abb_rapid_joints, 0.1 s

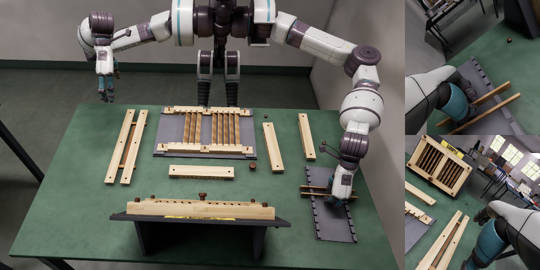R joints 32 70 37 134 77 -100 30, 501 -459 279, 0 0 -100, 100 0 0, 119, tips 21 -14 152, 30 130 154, 6 130 155. L joints 115 59 -92 83 77 -59 24, 842 440 25, -19 2 -98, -98 5 20, 0, tips 21 -48 153, 34 -69 155, 8 -69 154. Torso joints 376. Base. Camera 1410 -53 1055, -64 -2 -76, -3 100 0
T_ROB_R: MoveAbsJ [31.9,69.8,37.3,133.5,77.2,-100.3,30.0], vmax, fine, tool0;
T_ROB_R: g_MoveTo 119.0;
T_ROB_R: Set_thumb [21.3,-13.5,151.9];
T_ROB_R: Set_index [29.9,129.6,153.6];
T_ROB_R: Set_middle [5.8,130.3,154.5];
T_ROB_L: MoveAbsJ [115.4,59.2,-91.6,82.5,77.0,-59.2,23.6], vmax, fine, tool0;
T_ROB_L: g_MoveTo 0.3;
T_ROB_L: Set_thumb [21.3,-48.3,152.8];
T_ROB_L: Set_index [33.8,-68.9,154.8];
T_ROB_L: Set_middle [8.3,-69.2,153.8];
Set_torso [375.8];
Set_base [0.0,0.0,0.0];

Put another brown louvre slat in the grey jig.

T_ROB_R: MoveAbsJ [31.8,69.7,37.4,133.6,77.2,-100.4,30.0], vmax, fine, tool0;
T_ROB_R: Set_thumb [21.3,-13.4,152.0];
T_ROB_R: Set_index [30.0,129.5,153.6];
T_ROB_R: Set_middle [5.7,130.2,154.5];
T_ROB_L: MoveAbsJ [116.2,59.4,-91.1,82.9,77.3,-60.5,23.4], vmax, fine, tool0;
T_ROB_L: g_MoveTo 0.0;
T_ROB_L: Set_thumb [23.4,-64.9,146.7];
T_ROB_L: Set_index [31.7,-59.4,151.2];
T_ROB_L: Set_middle [8.0,-62.1,150.5];
Set_base [0.0,-0.1,0.0];
